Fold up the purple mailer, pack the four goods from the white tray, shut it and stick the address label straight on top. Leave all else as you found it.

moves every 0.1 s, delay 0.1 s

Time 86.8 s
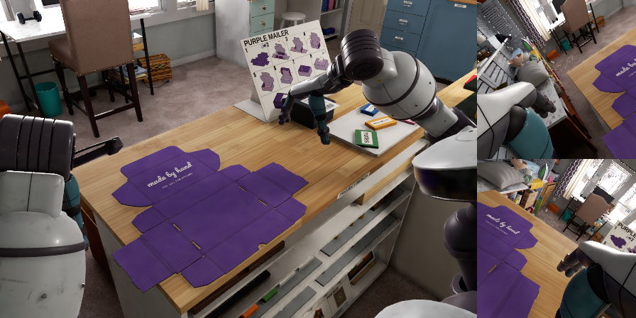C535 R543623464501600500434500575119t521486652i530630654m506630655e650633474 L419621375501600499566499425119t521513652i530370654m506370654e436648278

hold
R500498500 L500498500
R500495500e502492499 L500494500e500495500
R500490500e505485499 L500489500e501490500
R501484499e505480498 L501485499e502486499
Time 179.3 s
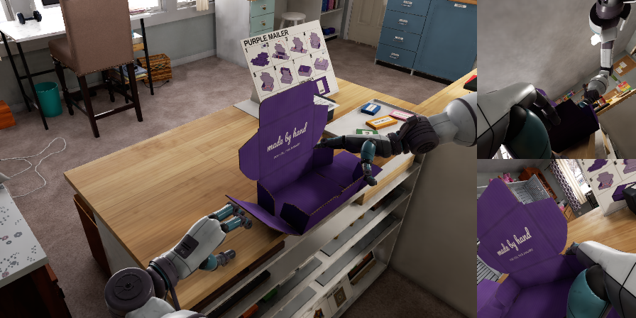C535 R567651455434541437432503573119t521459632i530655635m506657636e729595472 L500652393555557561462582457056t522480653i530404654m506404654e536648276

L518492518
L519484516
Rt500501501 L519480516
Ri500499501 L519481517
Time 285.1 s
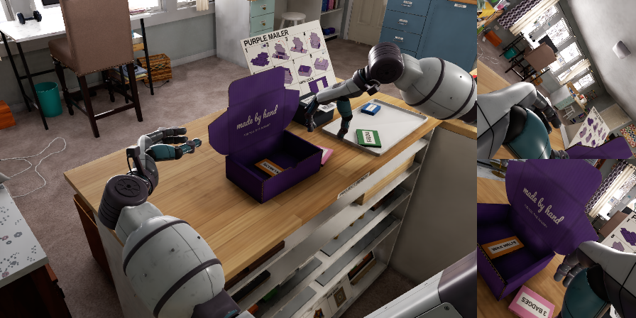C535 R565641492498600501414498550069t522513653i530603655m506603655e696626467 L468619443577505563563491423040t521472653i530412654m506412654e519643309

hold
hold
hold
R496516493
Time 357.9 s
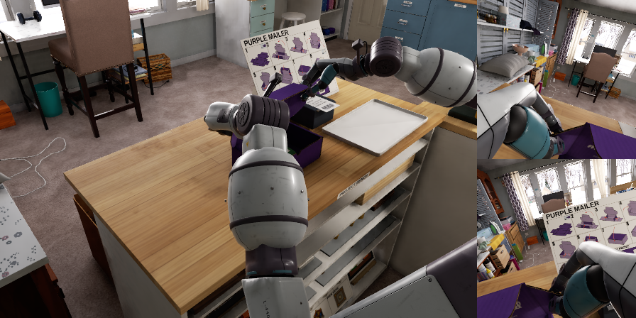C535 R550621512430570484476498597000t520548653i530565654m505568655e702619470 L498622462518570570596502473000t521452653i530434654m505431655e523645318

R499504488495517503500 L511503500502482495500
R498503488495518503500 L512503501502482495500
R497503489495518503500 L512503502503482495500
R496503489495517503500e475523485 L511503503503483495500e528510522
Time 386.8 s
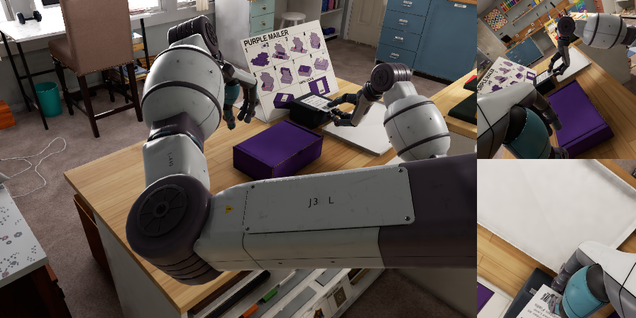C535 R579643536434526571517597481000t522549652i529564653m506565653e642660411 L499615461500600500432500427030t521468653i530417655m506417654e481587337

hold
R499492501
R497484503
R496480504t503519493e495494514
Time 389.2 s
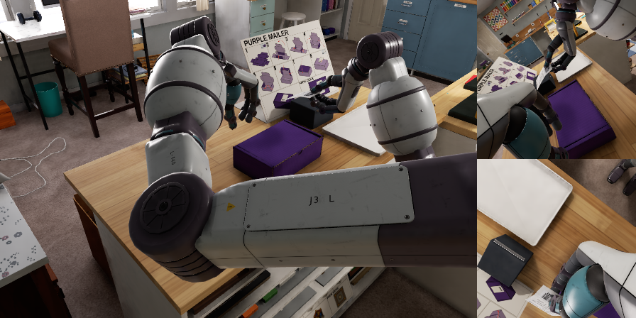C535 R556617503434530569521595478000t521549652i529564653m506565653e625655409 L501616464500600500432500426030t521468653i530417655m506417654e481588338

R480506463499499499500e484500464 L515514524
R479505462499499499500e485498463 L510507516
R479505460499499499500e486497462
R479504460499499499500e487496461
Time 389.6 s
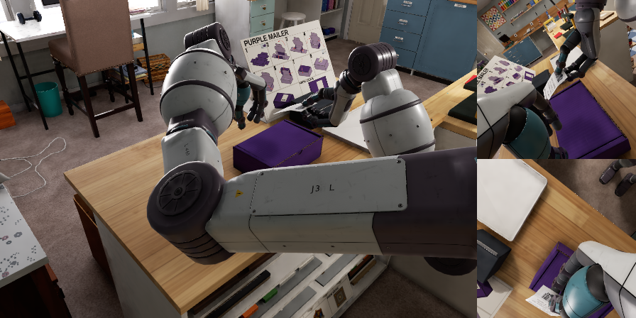C535 R548619487434532567523595477000t521549652i529564653m506565653e618655393 L506621472500600499432499427030t521468653i530417655m506417654e485590347

R480505463499500499500e488495464
R488504478499500499500e492496477
R496502493e497498492
hold
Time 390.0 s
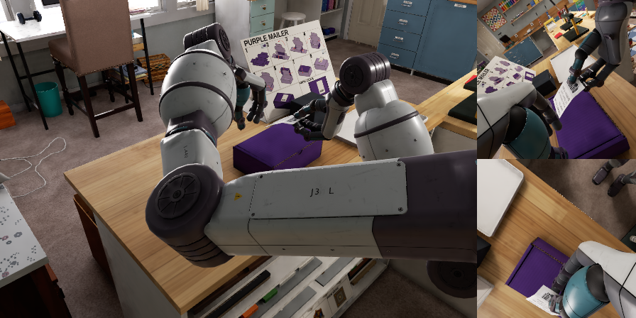C535 R541621474434534567524594476000t521549652i529564653m506565653e614653378 L506621471500600500432500427030t521468653i530417655m506417654e485590347

hold
hold
hold
R499499499 L499499499
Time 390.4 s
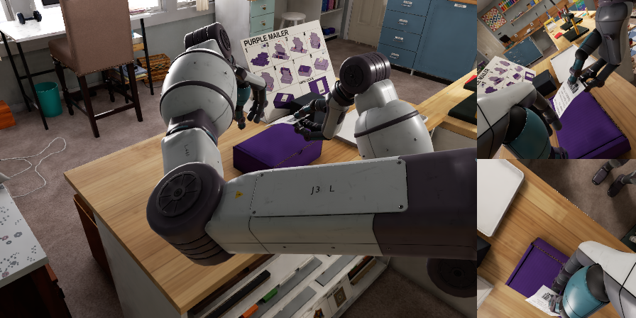C535 R541621475434534567524594476000t521549652i529564653m506565653e614653378 L506621472500600500432500427030t521468653i530417655m506417654e485590347

L499499499
hold
hold
R498509505 L512506511
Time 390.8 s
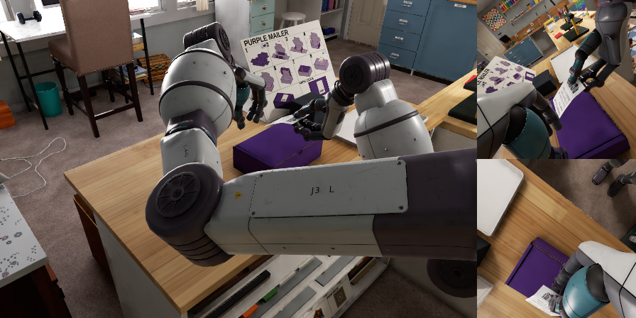C535 R541621475434534567524594476000t521549652i529564653m506565653e614653378 L506621471500600500432500427030t521468653i530417655m506417654e485590346

R496518511 L524511522
R496522513500499500500 L531515528e512505525
R497519511500499500500 L530513528
R499516504497499498500e505502504 L529513526
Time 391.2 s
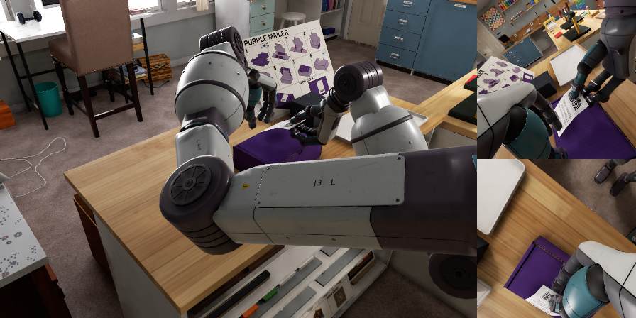C535 R539629479433534566524594476000t521549652i529564653m506565653e616655378 L517626482500600499432499427030t521468653i530417655m506417654e489592356

R502512498495500495500e500499507 L527514524
R503510497492500492500e492496512 L520517519
R502510498490500490500e487493516 L514520513
R500507499492500493500e489495513 L507515507
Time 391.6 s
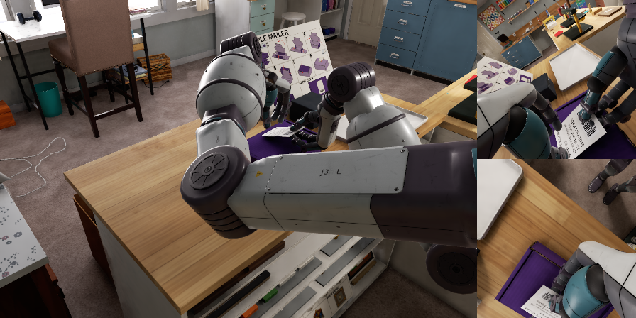C535 R540634478437548562534588467000t521549652i529564653m506565653e614653383 L526634490500600499432499427030t521468653i530417655m506417654e495595364

R499501500497500497500e495497506 L502504502
hold
R501499499
hold
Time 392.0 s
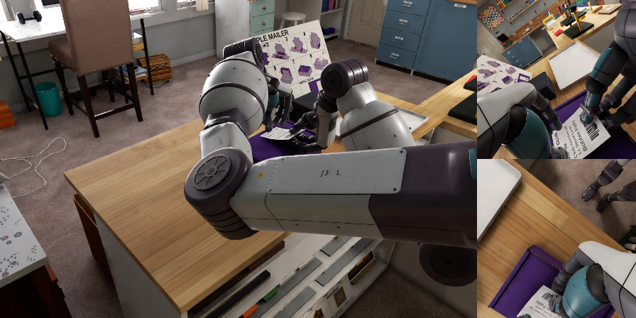C535 R540635478439551560536586464000t521549652i529564653m506565653e613653384 L526634491500600500432500427030t521468653i530417655m506417654e496595364

hold
R500501502 L500501502
L500501502
Rm500493496 L501501501
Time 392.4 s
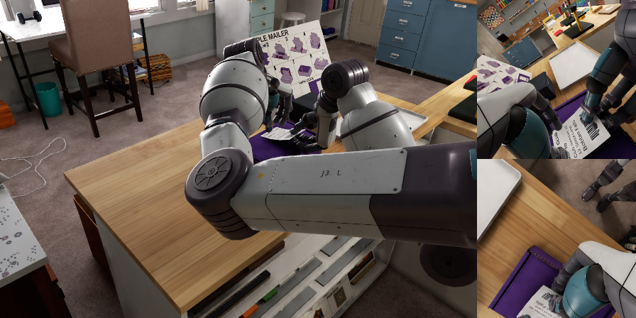C535 R540635478439551560536586464000t521549652i529564653m506565653e613653384 L527635491500600500432500427030t521468653i530417655m506417654e496596365

hold
hold
hold
L500506500
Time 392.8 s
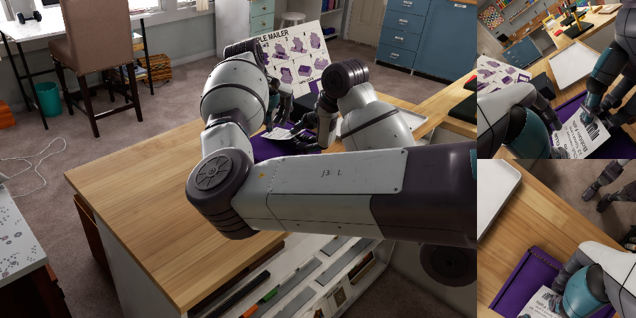C535 R540635478439551560536586464000t521549652i529564653m506565653e613653384 L527635491500600500432500427030t521468653i530417655m506417654e496596365

R500501501 L500511500
L500512500
L499508501
L499507500
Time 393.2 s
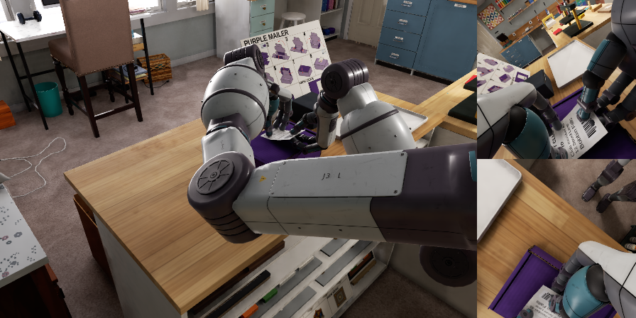C535 R540635479439551560536586464000t521549652i529564653m506565653e613653384 L527639491500600500432500427030t521468653i530417655m506417654e497598364

R499500500 L500506500
L500505500
hold
hold
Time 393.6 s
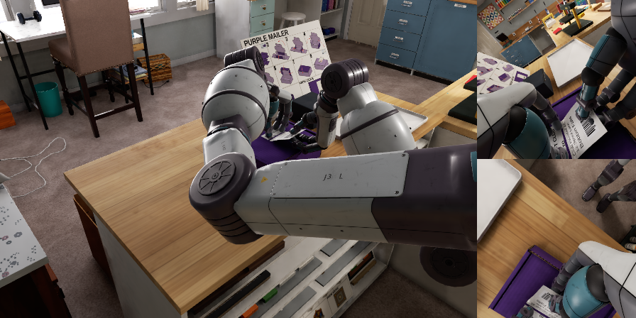C535 R540635478439551560536586464000t521549652i529564653m506565653e613653384 L527640491500600500432500427030t521468653i530417655m506417654e497598365

Rt500509497i500494498m500497499 L500504500
Rt501500500i500499500m500499500 L500503500t500499500
R499498502t500499500i500501500m500501500
R498496503t500501500i500500499m500500499 Lm500499500
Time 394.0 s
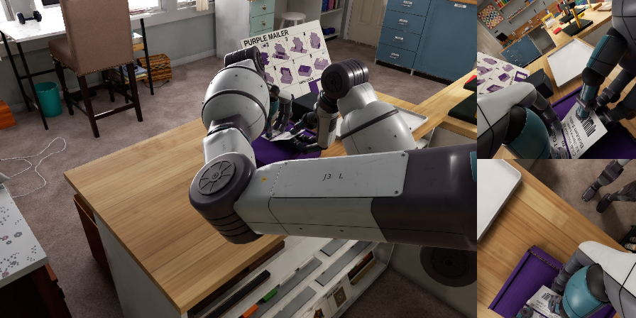C535 R540635478439551560536586464000t522547652i529565653m506566653e613653384 L527640491500600500432499427030t521468653i530417655m506417654e497598365

R498496502t500501500
R498497501
R500498500t500497499i500504500m500503500
R502498498t500499499i500503500
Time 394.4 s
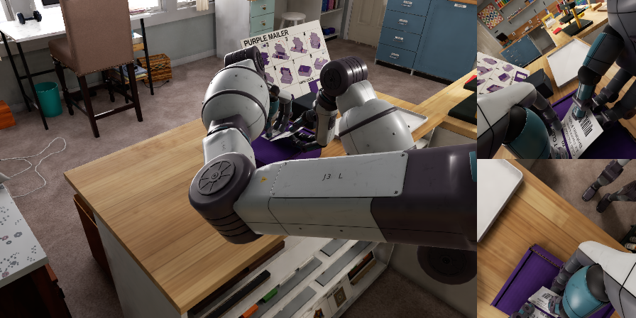C535 R540634479439551560536586464000t521547652i529567653m505567653e612652385 L527640491500600500432499427030t521468653i530417655m506416654e497598365

R505498496t500495500i500506501m500506500
R507497493t500497501i500504501m501505501e505503498
R510496491t500493501i500508501m501509501e508504496
R512496489501500501500t500496501e510505491 Lt498500500
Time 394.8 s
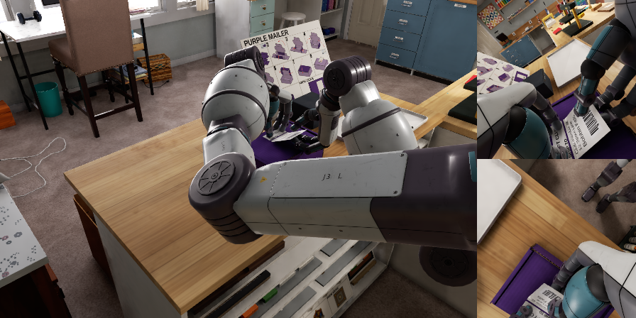C535 R542633476439551560536586465013t521542653i529576655m506576654e613653384 L527640491500600500432500427029t523466653i530417655m506416654e497598365

R514496486503500503500t500494500i501507499m500506500e514508484
R516497486505500505500t500495500i501505500e520511482 Lt498501500
R526491496506500506500i501502500e528513492
R536485509508500507500e534514505 L499503500t498502500
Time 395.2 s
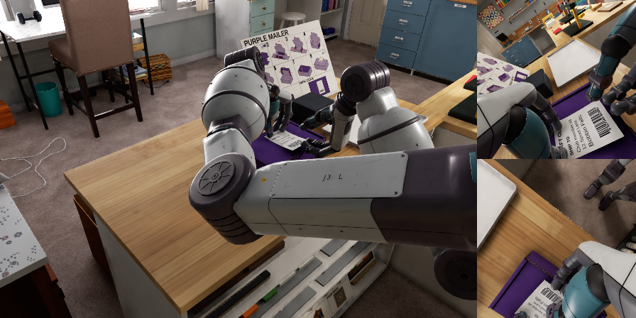C535 R550630472435542564530591470026t521536653i530582654m506582654e622657379 L527640491500600500432500427029t522466653i530417655m506416654e497598365

R538484520507500507500e534513517
R536486526505500506500e530510526
R533485530504500504500e526507532 Lt499502500
R530487530503500503500e524504531
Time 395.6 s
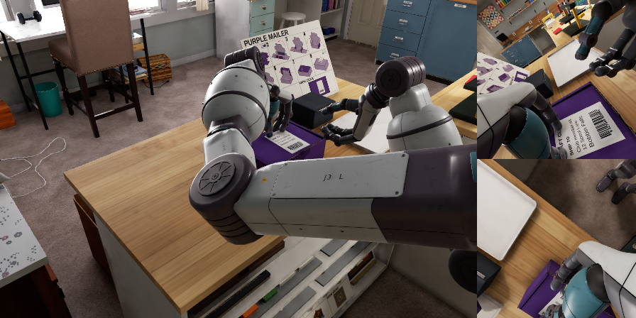C535 R564623480432532566523595478026t521535653i530581654m506582654e632661385 L527640491500600500432500427029t521467653i530417655m506416654e497598364

R519492519502500502500e515502520
R507497507
Li500499500
hold
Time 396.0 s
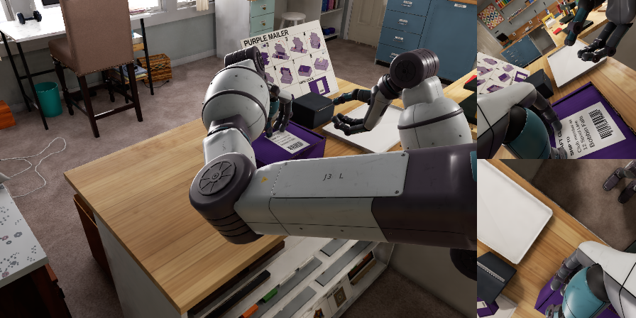C535 R571620487432529567521596480026t521535653i530581654m506582654e639662394 L527640491500600500432500427030t521467653i530417654m506416654e497598365

Lt500501501
hold
L501500499500501500500
L503495497500502500500
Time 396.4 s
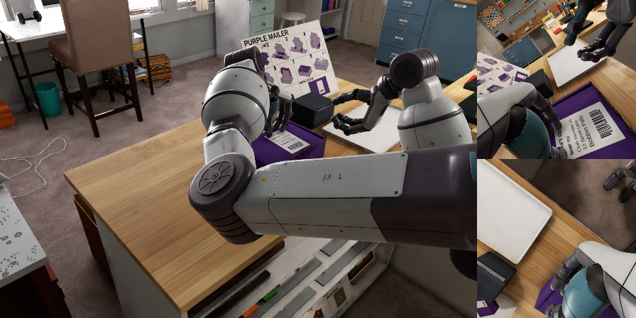C535 R571620487432529567521596480026t521535653i530581654m506582654e639662394 L527640491500600500431500427030t521467653i530417654m506416654e497598365

L507493494500504500500t501502500
L511497491500506500500t501500500
L511505492500506500500
L505509496t500499500
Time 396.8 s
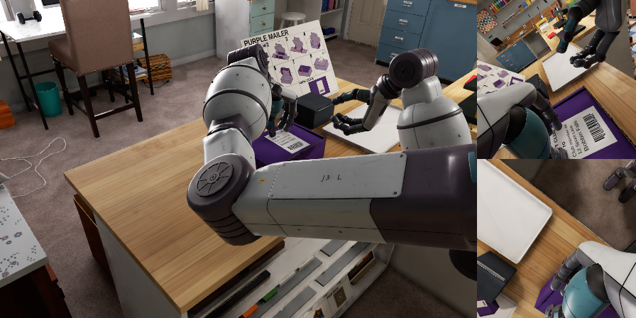C535 R570620487432529567521596480026t521535653i530581654m506582654e638662394 L530639488499600500427500432031t521468654i530417654m506416654e496598364

L501508499
hold
L502501498
L505496495500500499500
